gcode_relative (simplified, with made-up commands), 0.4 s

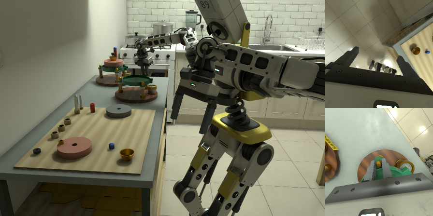R 111 -714 124, -22 -14 -97, -53 85 0, 18. L 396 280 253, 30 6 -95, 21 -98 0, 110. Base. Camera 776 880 575, -41 -83 -37, -90 44 2

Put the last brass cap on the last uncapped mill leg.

T1 G91 G1 X0.3 Y-0.1 Z-1.0 A0.0 B0.0 C0.0 S28.6
